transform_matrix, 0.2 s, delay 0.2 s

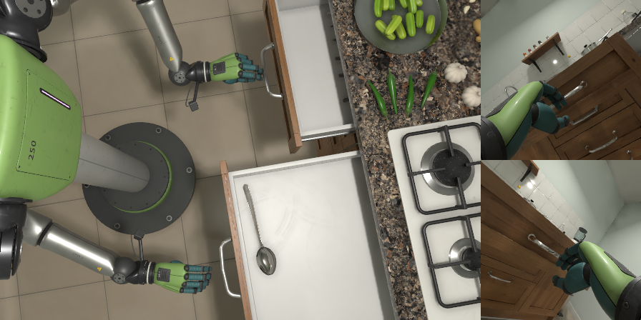R 394 -312 17, 77 -4 -64, 63 -4 77, 19, tips 15 30 124, 21 64 125, 4 64 125, -12 65 122, -28 67 109. L 521 260 18, 80 7 -59, -59 -7 -81, 20, tips 15 -29 124, 24 -64 125, 7 -64 125, -10 -40 66, -22 -39 60. Camera 492 -144 1196, -1 13 -99, 100 4 0
right matrix: 0.056 0.634 0.771 0.394 0.998 -0.039 -0.040 -0.312 0.004 0.772 -0.635 0.017; gripper: 0.019; thumb: 0.015 0.030 0.124; index: 0.021 0.064 0.125; middle: 0.004 0.064 0.125; ring: -0.012 0.065 0.122; little: -0.028 0.067 0.109
left matrix: 0.102 -0.585 0.804 0.521 -0.995 -0.074 0.072 0.260 0.018 -0.807 -0.590 0.018; gripper: 0.020; thumb: 0.015 -0.029 0.124; index: 0.024 -0.064 0.125; middle: 0.007 -0.064 0.125; ring: -0.010 -0.040 0.066; little: -0.022 -0.039 0.060

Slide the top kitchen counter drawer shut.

right matrix: 0.055 0.634 0.771 0.394 0.998 -0.039 -0.040 -0.312 0.005 0.772 -0.635 0.017; gripper: 0.020; thumb: 0.015 0.029 0.124
left matrix: 0.119 -0.568 0.814 0.620 -0.993 -0.077 0.091 0.279 0.011 -0.819 -0.573 0.016; gripper: 0.023; index: 0.024 -0.065 0.125; middle: 0.007 -0.070 0.128; ring: -0.010 -0.040 0.065
